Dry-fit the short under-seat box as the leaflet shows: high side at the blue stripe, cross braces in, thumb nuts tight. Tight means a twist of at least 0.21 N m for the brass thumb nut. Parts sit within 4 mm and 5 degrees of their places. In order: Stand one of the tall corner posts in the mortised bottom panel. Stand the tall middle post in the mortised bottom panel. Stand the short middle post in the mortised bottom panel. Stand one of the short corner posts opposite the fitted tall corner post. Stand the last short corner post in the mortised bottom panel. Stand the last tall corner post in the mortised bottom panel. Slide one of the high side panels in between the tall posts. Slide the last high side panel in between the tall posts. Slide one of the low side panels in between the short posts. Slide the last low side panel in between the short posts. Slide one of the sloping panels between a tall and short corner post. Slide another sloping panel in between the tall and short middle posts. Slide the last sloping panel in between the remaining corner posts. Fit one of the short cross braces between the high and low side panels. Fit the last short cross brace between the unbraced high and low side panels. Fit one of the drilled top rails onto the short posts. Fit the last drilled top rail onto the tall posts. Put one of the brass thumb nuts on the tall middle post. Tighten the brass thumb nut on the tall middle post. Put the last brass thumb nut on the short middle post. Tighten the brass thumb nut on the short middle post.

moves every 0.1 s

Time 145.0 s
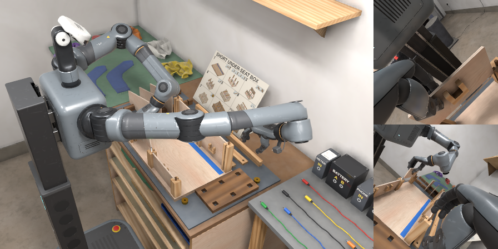C539 R561724503479595523436469570046t517516623i526578625m506578625r487540566e503678474 L455753559500599490592504540000t517462623i524444625m506447624r487449621e429678633

L500500501500501500500
L501500501500502500500
hold
L500500500500500500500
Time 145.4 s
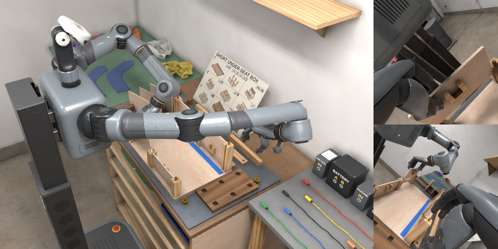C539 R561724503479595523436469570046t517516623i526578625m506578625r487540566e503678474 L455753559499599490592505538000t517462623i524444625m506447624r487450621e429678632

L498501501500499500500
L497501502
L497501502501500501500
L498501502501501501500
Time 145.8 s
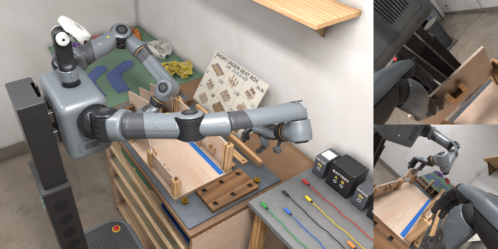C539 R561724503479595523436469570046t517516623i526578625m506578625r487540566e503678474 L454754559499599490592505539000t517462623i524444625m506447624r487449621e429678633

L498501501
L498501501
L499501501501500500500
hold
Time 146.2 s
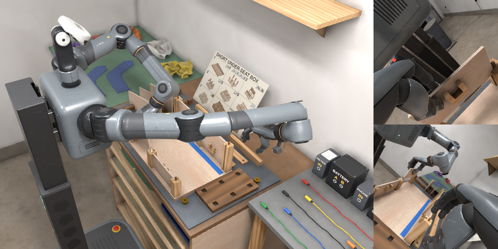C539 R561724503479595523436469570046t517516623i526578625m506578625r487540566e503678474 L454754560499600491592505538000t517462623i524444625m506447624r487449621e429678633

L500499500
hold
hold
L499500499501501501500
L499500499502502502500
